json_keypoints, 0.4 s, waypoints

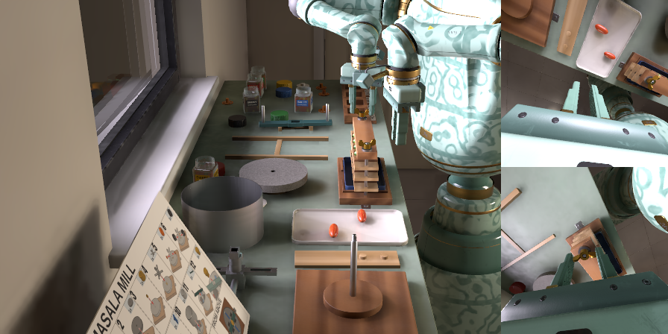R 286 -109 169, 0 1 -100, -75 66 1, 41. L 397 293 249, 0 -1 -100, -22 -98 1, 20. Base. Camera 1072 1487 774, -26 -88 -40, -95 29 -4
{"right": {"points": [285.2, -110.8, 288.7, 308.5, -129.4, 168.5, 262.8, -89.0, 168.9]}, "left": {"points": [397.2, 294.7, 369.3, 393.0, 273.8, 249.5, 401.7, 312.6, 249.1]}, "base": [0.0, 0.0, 0.000]}

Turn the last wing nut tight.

{"right": {"points": [287.4, -110.2, 288.6, 303.7, -140.8, 168.3, 272.6, -77.1, 168.8]}, "left": {"points": [398.4, 294.9, 369.3, 394.0, 274.0, 249.5, 402.7, 312.9, 249.1]}, "base": [0.1, 0.1, 0.000]}
